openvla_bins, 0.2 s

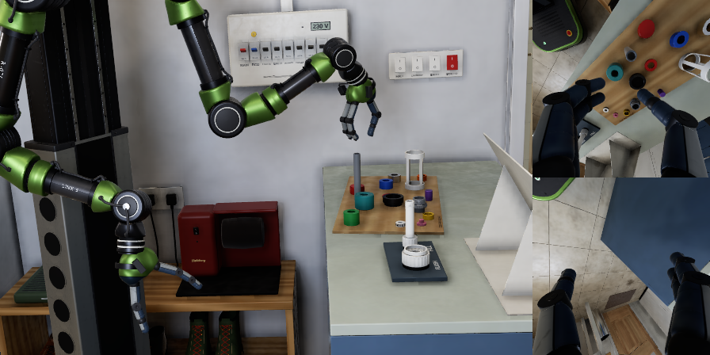R -214 282 1584, 60 78 17, 75 -62 23, 126, tips 0 -75 146, 12 74 147, -12 74 147. L 266 -125 1990, 5 97 25, 84 -18 51, 45, tips 0 31 145, 12 -30 147, -12 -30 147. Base. Camera 1500, -5 -97 -26

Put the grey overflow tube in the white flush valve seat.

128 128 128 128 128 128 255 128 128 128 128 128 128 128 128 128 126 138 146 128 128 127 90 128 128 128 128 128 128 128 128 128 128 128 128
